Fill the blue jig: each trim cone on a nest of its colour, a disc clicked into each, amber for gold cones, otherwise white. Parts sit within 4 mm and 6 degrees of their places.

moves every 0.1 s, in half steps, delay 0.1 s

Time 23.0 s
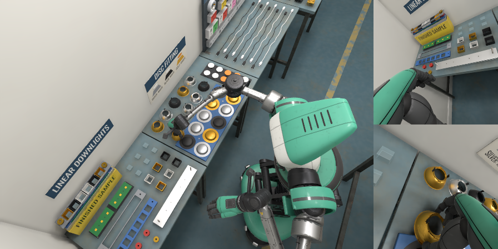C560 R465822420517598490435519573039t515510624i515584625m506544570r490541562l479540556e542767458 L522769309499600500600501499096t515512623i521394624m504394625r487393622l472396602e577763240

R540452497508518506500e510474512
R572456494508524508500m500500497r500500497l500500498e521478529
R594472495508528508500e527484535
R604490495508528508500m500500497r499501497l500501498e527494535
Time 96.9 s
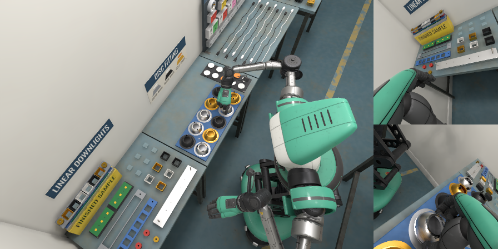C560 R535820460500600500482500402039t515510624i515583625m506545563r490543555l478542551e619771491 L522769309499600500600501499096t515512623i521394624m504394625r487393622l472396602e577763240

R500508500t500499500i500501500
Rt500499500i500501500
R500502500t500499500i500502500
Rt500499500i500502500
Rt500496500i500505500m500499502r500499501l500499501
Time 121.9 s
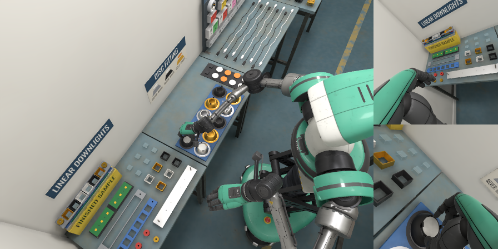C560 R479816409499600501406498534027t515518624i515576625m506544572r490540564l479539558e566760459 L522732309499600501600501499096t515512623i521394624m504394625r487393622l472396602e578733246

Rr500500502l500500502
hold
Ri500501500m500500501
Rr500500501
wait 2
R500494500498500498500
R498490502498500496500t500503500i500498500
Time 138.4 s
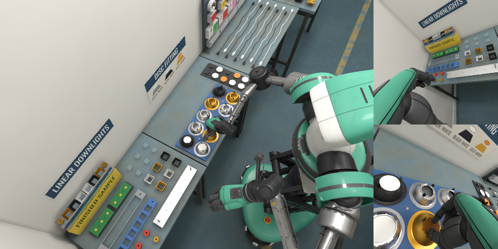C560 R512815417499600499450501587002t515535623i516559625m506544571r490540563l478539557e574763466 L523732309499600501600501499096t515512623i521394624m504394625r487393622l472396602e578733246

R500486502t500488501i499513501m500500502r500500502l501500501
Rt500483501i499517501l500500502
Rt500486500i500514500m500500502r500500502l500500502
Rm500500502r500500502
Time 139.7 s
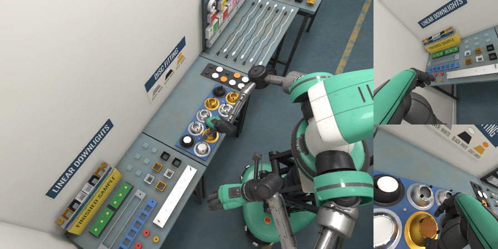C560 R511813418500600500450500587029t515516624i515577625m506544574r490540566l479539559e573761466 L522732309499600501600501499096t515512623i521394624m504394625r487393622l472396602e578733246

R500508502t500509500i500492500
Rt500512500i500488500
Rt500511500i500488500
Rt500501500i500497500
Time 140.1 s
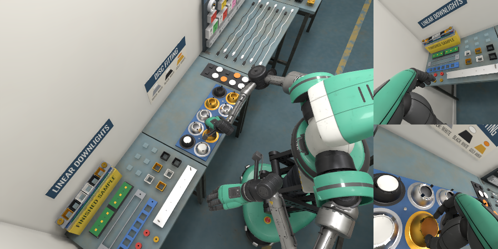C560 R511815418500600500450500587018t515524624i515570626m506544574r490540566l479539559e573762466 L522732309499600501600501499096t515512623i521394624m504394625r487393622l472396602e578733246

Rt500502500i500497499m500500498r500500498l500500499
Rt500502500i500497500m499500500r499500500l500500501
Rr500500501
Rt500501500i499500500m500500501r500500501l500500501
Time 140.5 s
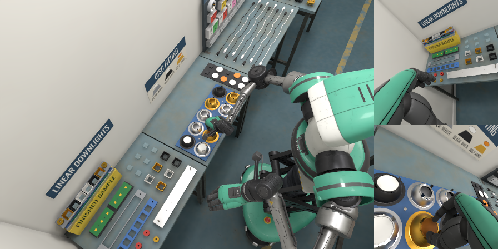C560 R511815418500600500450500587009t515529624i515563625m506544574r490540565l478539559e573762466 L522732309499600501600501499096t515512623i521394624m504394625r487393622l472396602e578733246

Rt500503499i500497499m500500499r500500499l501500499
Rt500501500i500499500m501500500r500500499l501500500
R500504500t500502500i500497500l500500499
R500510500t500501500m500500499r500500499l500500499
R500514500t500502499i500498499m500500498r500500498l500500498
R502518498t500501500i500502500m499500501r500500501l500500501
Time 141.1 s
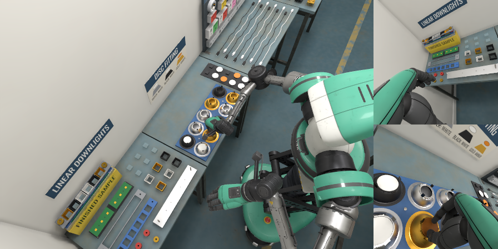C560 R511815418500600500450500587005t515532624i516560625m507544574r490540565l479539559e574762466 L523732309499600501600501499096t515512623i521394624m504394625r487393622l472396602e578733246

R502524498
R502530498t500500501i500501500
R502532500t500501500i500499500m500500499r500500499l501500499
R502534500m500500497r500500498l501500498
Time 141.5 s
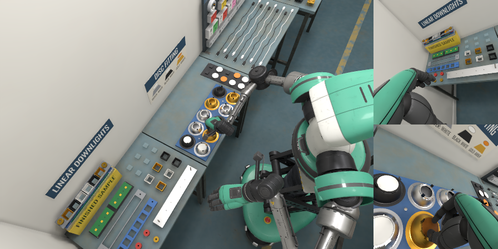C560 R511816418499600500450499587005t515532624i516561625m506544575r490540566l478539560e574762466 L523731309499600501600501499096t515512623i521394624m504394625r487393622l472396602e579733246

Ri500498500r500500497
Rm500500497l500500498
hold
hold
R502508500
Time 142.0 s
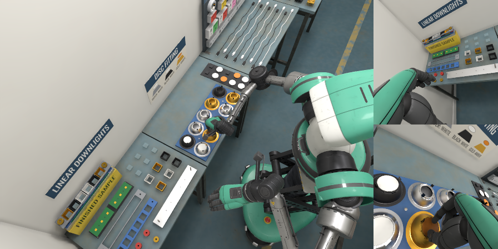C560 R511816418499600500450500587005t514532624i516560625m506544571r490540563l479539557e574762466 L523732309499600501600501499096t515512623i521394624m504394625r487393622l472396602e579733246

R500484502500498496500t501501500i500499500r500501499
R498464504500494498500t500496500i500504500m500500501r500501500
R502450512500490500500t500489501i499512501m500500502r500500502l500500502
R511458542500484500500t500485501i499517501m500500502r500499503
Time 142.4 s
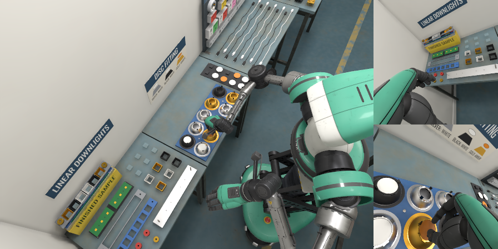C560 R511811419501600500448500585007t515531624i516561625m506544571r490541563l479539557e574761467 L522732309500600501600500499096t515512623i521394624m504394625r487393622l472396602e578733246

R516474577500480500500t500487500i499514500m500500502r500500502e554450568
R515490601500478500500m500500502r500500502l500500501
R515498607500476500500t500497500
R517504609500476500500
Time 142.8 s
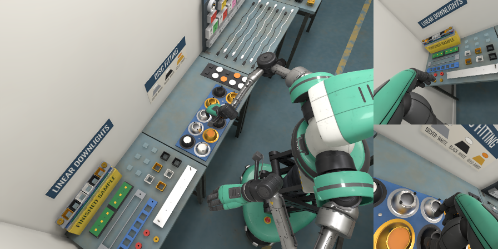C560 R514807435500600500436500577029t515517624i515577625m506544574r490540566l478539559e583752478 L523732309499600501600501499096t515512623i521394624m504394625r487393622l472396602e579733246

R517502607500476500500
R517502607500476500500
R517502607500476500500
R517502609498476500500
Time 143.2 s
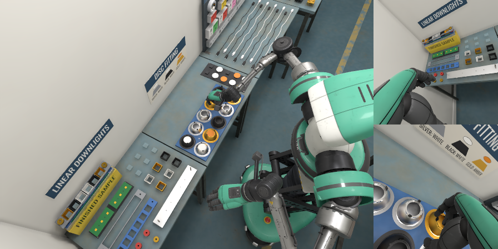C560 R517807457500600501424500565029t515516625i515577625m506544574r490540566l478539559e601739489 L523732309499600501600501499096t515512623i521394624m504394625r487393622l472396602e579733246

R517502609498476500500
R517502609500476500500
R515502607500476500500
R515504607500476500500
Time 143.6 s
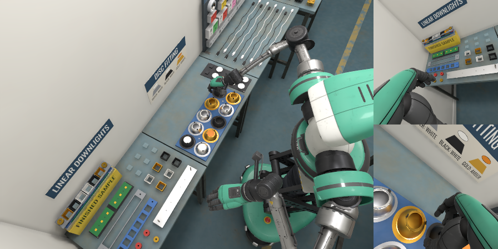C560 R520808480501600500414501550029t515516625i515577625m506544574r490540566l478539559e615725492 L523732309499600501600501499096t515512623i521394624m504394625r487393622l472396602e579733246

R515504607500476500500
R517504609500476500500e518486499
R517502607500476502500
R515500605500476502500
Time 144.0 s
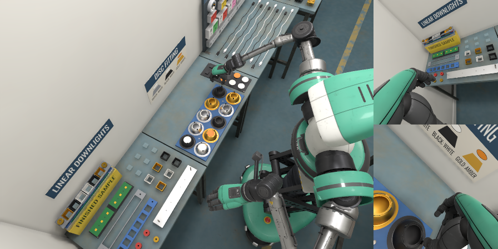C560 R524809502501600500406501535029t515516625i515577625m506544574r490540566l478539559e620719492 L522732309499600501600501499096t515512623i521394624m504394625r487393622l472396602e579733246

R517502601500478500500
R513502600500478500500
R513504600500478500500
R513516592500478502500
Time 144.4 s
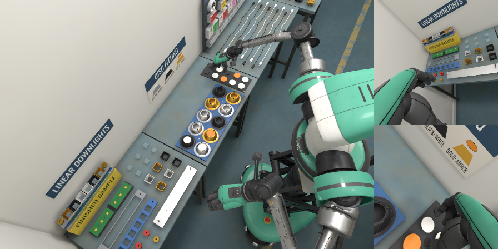C560 R527809524501600500402501520029t515516625i515577625m506544574r490540566l478539559e620721492 L523732309499600501600501499096t515512623i521394624m504394625r487393622l472396602e579733246

R512534580500480502500
R508546552502488500500
R503548524
R502534504502498500500
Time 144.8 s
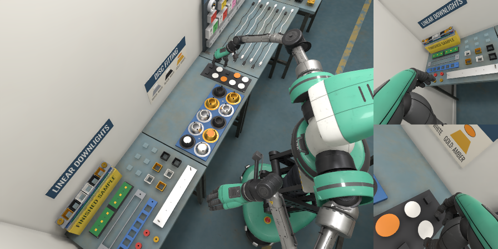C560 R529817538501600500400501509029t515516625i515577625m506544574r490540566l478539559e612730492 L522732309499600501600501499096t515512623i521394624m504394625r487393622l472396602e579733246

R500514500
R502502500
hold
hold
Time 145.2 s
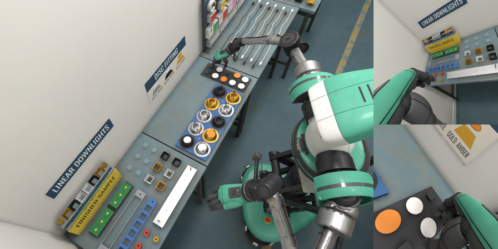C560 R529820538500600500400500508029t515516625i515577625m506544574r490540566l478539559e610732491 L523732309499600501600501499096t515512623i521394624m504394625r487393622l472396602e579733246

R498508498500502502500
R498518498500504504500
R500522498500504504500
R502516500
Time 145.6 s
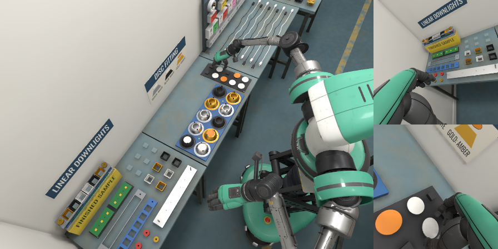C560 R529822538499600500401498510029t515516625i515577625m506544574r490540566l478539559e610733491 L522732309499600501600501499096t515512623i521394624m504394625r487393622l472396602e579733246

R502508500
hold
R500500500
Rt500503500
Rt500506500i500496501
Rt500506500
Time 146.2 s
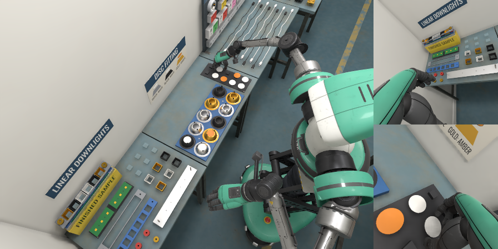C560 R529824538498600500401498510028t515517625i515577625m506544574r490540566l478539559e609734491 L522732309499600501600501499096t515512623i521394624m504394625r487393622l472396602e579733246

Rt500505500i500495500
Rt500505500i500493500
Rt500502499i500496499m500500499r500500499
Rm500500498r500500498l501500499
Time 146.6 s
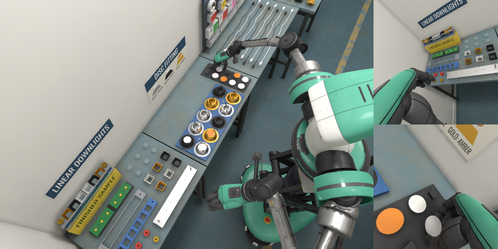C560 R529824538498600500401498510022t515521625i515573626m506544574r490540566l478539559e609734491 L523732309499600501600501499096t515512623i521394624m504394625r487393622l472396602e579733246

R500484500
R500462500r500500498
R494440486500498500500m500500499l500500499
R489430466
